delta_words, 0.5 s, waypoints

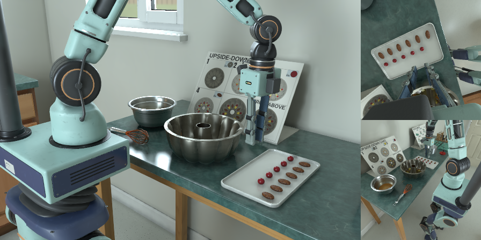R 205 345 841, -1 100 0, -76 -1 -65, 26. Base. Camera 473, 0 34 94, 100 0 0

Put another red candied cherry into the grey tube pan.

R right 25 down 52 near 46 ccw 10 B500500500
